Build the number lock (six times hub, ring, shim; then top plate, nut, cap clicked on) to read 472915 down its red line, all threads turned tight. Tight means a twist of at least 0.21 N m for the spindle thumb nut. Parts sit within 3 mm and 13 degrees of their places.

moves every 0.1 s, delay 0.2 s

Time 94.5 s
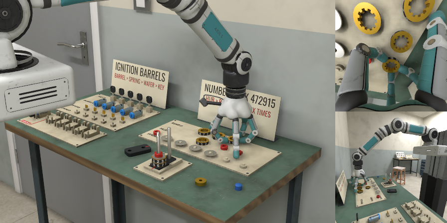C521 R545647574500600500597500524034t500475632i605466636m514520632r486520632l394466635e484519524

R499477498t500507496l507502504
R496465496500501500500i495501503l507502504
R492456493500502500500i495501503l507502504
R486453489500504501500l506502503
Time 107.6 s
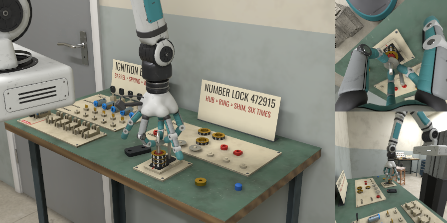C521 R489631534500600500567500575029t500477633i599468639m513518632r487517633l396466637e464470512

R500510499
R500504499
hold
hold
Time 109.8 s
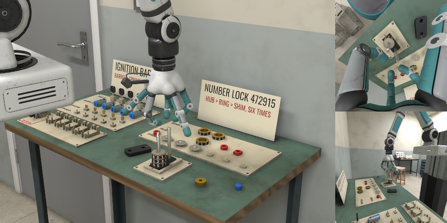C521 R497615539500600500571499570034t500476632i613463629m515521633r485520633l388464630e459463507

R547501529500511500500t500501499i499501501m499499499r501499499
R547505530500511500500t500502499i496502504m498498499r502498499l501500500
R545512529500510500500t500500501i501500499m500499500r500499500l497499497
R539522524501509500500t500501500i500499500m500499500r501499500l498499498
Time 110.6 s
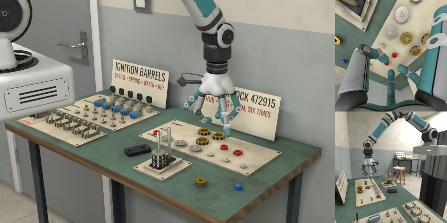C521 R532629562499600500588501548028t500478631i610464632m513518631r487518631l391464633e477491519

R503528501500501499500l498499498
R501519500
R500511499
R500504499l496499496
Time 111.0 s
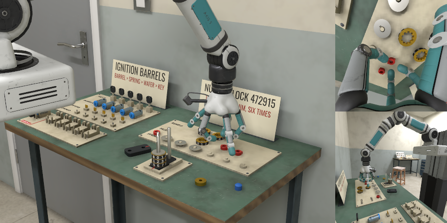C521 R534641563500600500589500546030t500477633i612463629m514519633r486519633l390465632e481501521

hold
hold
R499499499
Rl498499497
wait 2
R504501498l498499498
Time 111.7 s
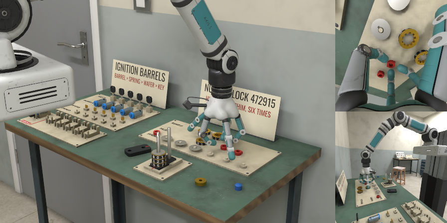C521 R534643563500600500589500547030t500477633i612463629m514519633r486519633l391465633e481503522

R507503497l498499498
R507507497
R505510498
R502510498
R500506498
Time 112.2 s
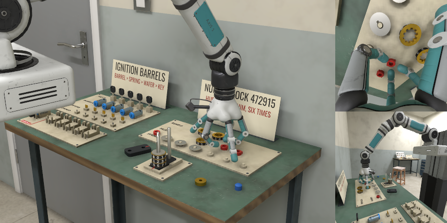C521 R536645563500600500588500547030t500477633i612463629m514519633r486519633l392465634e482506521

hold
R499501499l496499496
Rt500501500m499499500r501499500l495499495
Rt500505500m497496500r503496500
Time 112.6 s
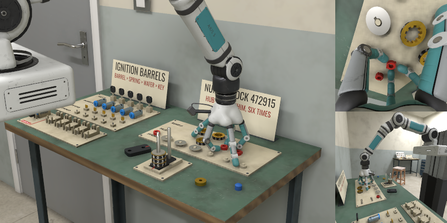C521 R537648563500600500589500547030t500477632i612463629m514519632r486518633l392465633e483509522

R499501498t500508500m495493500r505493500
R499501498t500510500m494492500r506492500
Rt500501499i499500501m499499499r501499499l497499497
Rt500501498i496501504m499499498r501499498l500500499
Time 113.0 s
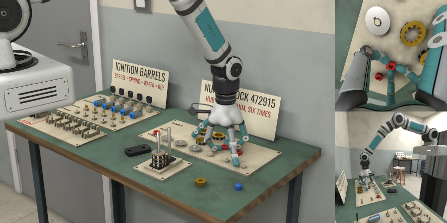C521 R537648563500600500589500546020t500483632i612463629m511514632r489514633l391465633e483509522

Rt500501497i494502505m499499497l502501502
R499498498t500504498i494502505m498497498r502497498l504501503
R499494498i494502505r502497499l505501504
R499491499t500503499i494502505
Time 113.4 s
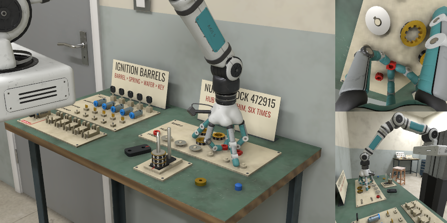C521 R537648563500600500589500547019t500483632i609464632m511514632r490514632l392465634e483509522

R499489499i494502505l505501503
R500487499i494502504l503501502
R500483498i494502504l503501502
R498473497501499500500l504502503
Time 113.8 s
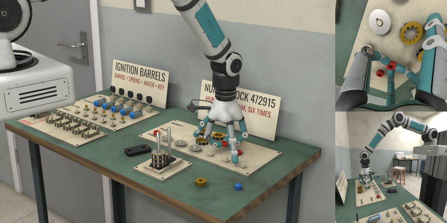C521 R537644563500600500589500547018t500483632i603466638m511514632r490514632l398467638e483506521

R495461496i495502503
R489456492500498500500
R482456489499496501500
R474462484500494501500i497501501m498498499
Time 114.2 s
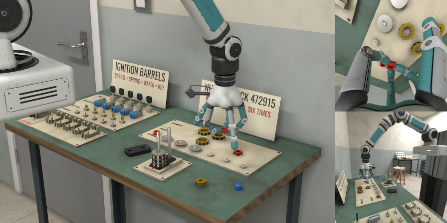C521 R535631562501600501588499548018t500483632i597468641m511514632r490513632l402468641e480496519

R467469479500493500500
R462480476500492500500
R458489474500491501500
R457495473499491501500
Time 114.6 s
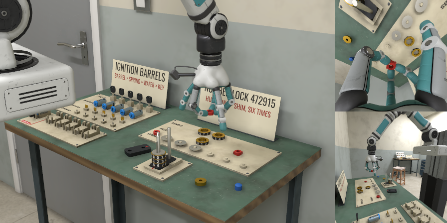C521 R523616554501600501583499556018t500483632i593470643m511514632r490514633l403469642e472478513

R457498473499491500500
R458499474500491500500
R461499475500491501500
R467499479500493501500
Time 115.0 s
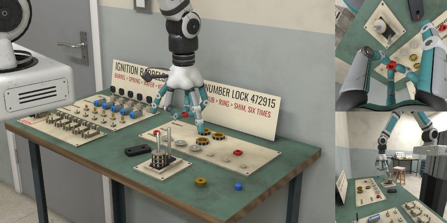C521 R504615543501600500575499567018t500483632i593470643m511514632r490514633l403469642e463467508

R474499484500494500500
R483499489500496500500
R490499492500498501500
R495499496
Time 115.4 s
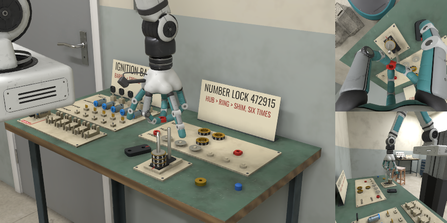C521 R491614535501600501567499574018t500483632i593470643m511514632r490514633l403469642e457461505

hold
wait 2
R500500498
hold
hold
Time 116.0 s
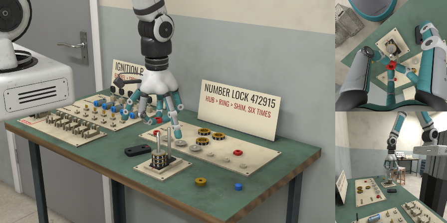C521 R489614534500600501566500575018t500483632i593470643m511514632r490514633l403469642e456460505

R500499499
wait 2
R500504499
R500510499
R500515499
R500516499500500499500
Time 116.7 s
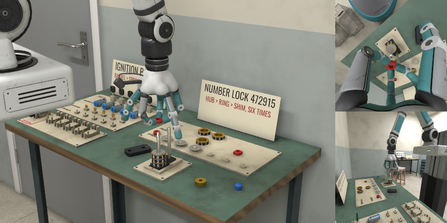C521 R489616534500600501566500575018t500483632i593470643m511514632r490514633l403469642e457462506

R500514498
R499512498
R500511499500500500500
R500512499
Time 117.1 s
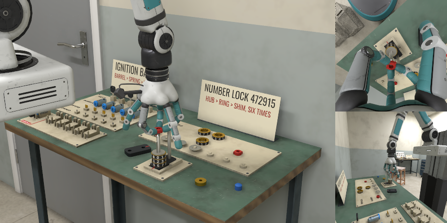C521 R489623534500600500566500575018t500483632i593470643m511514632r490514633l403469642e461466509

R500513499
R500514499
R500517499
R500518499
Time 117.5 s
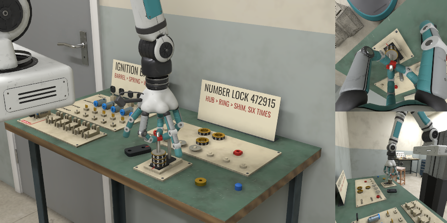C521 R489629534500600500566500575018t500483632i593470643m511514632r490513633l403469642e464470512

R500514498
R500509498
R500504499
hold
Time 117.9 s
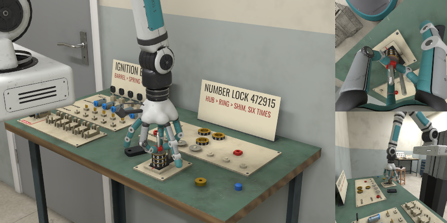C521 R489635534500600500566500575018t500483632i593470643m511514632r490513632l403469642e467475515

hold
Rt500502499r502498499
R500499499t500501500m499499500r501499500
Rt500499500m500501500r500501500
R500498498r499501500
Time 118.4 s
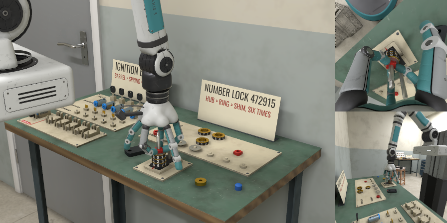C521 R489636534500600500566500575018t500483632i593470643m510514632r490513632l403469642e468476515

Rt500499500m501501500
R500496499t500499500m501501500r499501500
R499491499t500497500m502503500r498503500
R499485499t500495500i507498496m503504500r497504500l495498496
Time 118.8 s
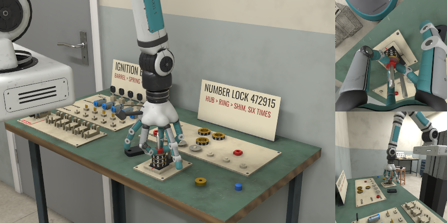C521 R490636534500600500566500575021t500481633i593470643m511515633r489514633l403469642e468475515

R500475498i513496492m502503500l491497493
R500467498i515495490m501502500l490496492
R501465500i513496491r499502500l489496491
R502469502500501500500t500499500m501501500
